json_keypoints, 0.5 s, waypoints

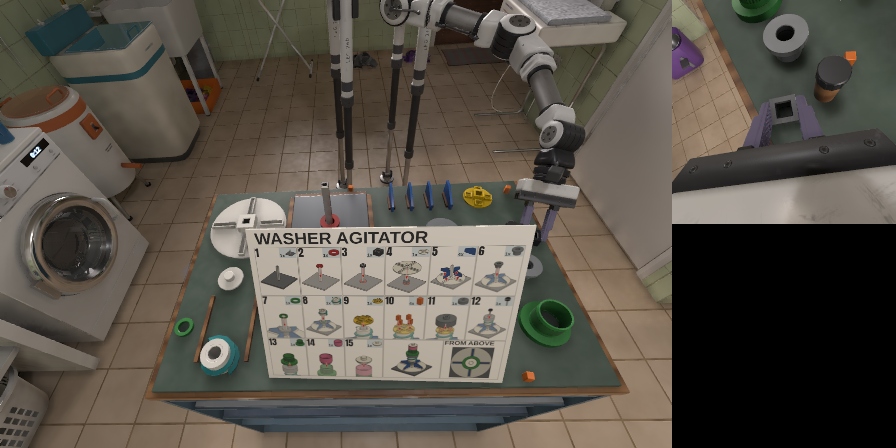R 999 94 31, 61 -36 -70, -51 -86 0, 31. Base. Camera 1329 -403 627, -62 7 -78, 19 98 -7
{"arm": {"points": [925.2, 137.1, 115.1, 1012.1, 115.7, 31.1, 985.9, 71.4, 31.0]}, "base": [0.0, 0.0, 0.000]}

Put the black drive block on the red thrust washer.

{"arm": {"points": [920.1, 136.8, 133.9, 999.1, 103.2, 49.5, 989.0, 85.9, 49.3]}}
